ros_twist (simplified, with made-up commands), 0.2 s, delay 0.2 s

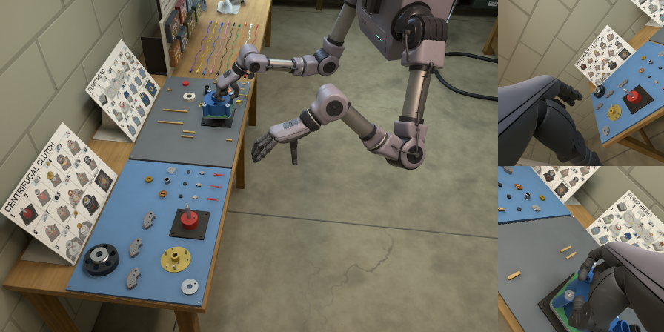R 549 -266 136, -1 0 -100, 100 0 -1, 12, tips 16 27 108, 23 65 110, 5 43 74, -11 40 66, -27 37 59. L 523 386 388, 26 20 -94, -95 24 -21, 96, tips 15 12 123, 26 -105 124, 5 -106 125, -16 -106 122, -40 -102 103. Base. Camera 787 1218 1213, -16 -69 -70, -98 22 0

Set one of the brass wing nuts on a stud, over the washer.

right_twist: {linear: {x: 0.000, y: 0.000, z: 0.003}, angular: {x: 0.00, y: 0.00, z: 0.00}}
right_gripper: {position: 0.012}
right_thumb: {thumb_x: 0.000, thumb_y: 0.000, thumb_z: 0.000}
right_index: {index_x: 0.000, index_y: 0.000, index_z: 0.000}
right_middle: {middle_x: 0.000, middle_y: 0.000, middle_z: 0.000}
right_ring: {ring_x: 0.000, ring_y: 0.000, ring_z: 0.000}
right_little: {little_x: 0.000, little_y: 0.000, little_z: 0.000}
left_twist: {linear: {x: 0.000, y: 0.000, z: -0.005}, angular: {x: 0.00, y: 0.00, z: 0.00}}
left_gripper: {position: 0.096}
left_thumb: {thumb_x: 0.000, thumb_y: 0.000, thumb_z: 0.000}
left_index: {index_x: 0.000, index_y: 0.000, index_z: 0.000}
left_middle: {middle_x: 0.000, middle_y: 0.000, middle_z: 0.000}
left_ring: {ring_x: 0.000, ring_y: 0.000, ring_z: 0.000}
left_little: {little_x: 0.000, little_y: 0.000, little_z: 0.000}
cmd_vel: {linear: {x: 0.000, y: 0.000}, angular: {z: 0.00}}
